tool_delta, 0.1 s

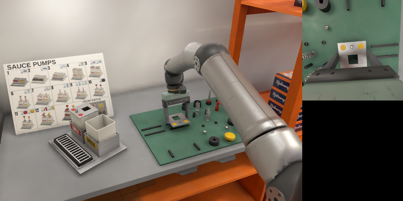R 110 614 951, 10 97 -24, -93 0 -37, 86. Camera 1458, 0 48 88, 100 1 0

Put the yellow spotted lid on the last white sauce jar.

R512518464498500509490
